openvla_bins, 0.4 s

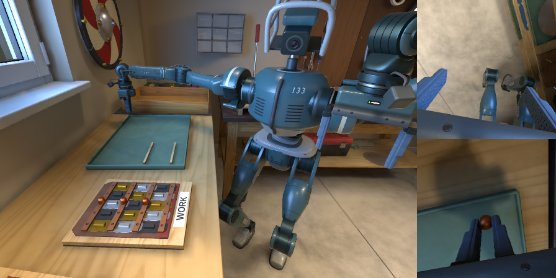R -436 -161 1123, -3 89 46, -3 -46 89, 17. L 291 25 412, -2 89 46, -82 -28 50, 110. Base. Camera 455, 2 -89 -46

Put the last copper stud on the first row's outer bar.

162 147 64 128 129 126 0 128 128 128 128 128 128 255 128 128 128
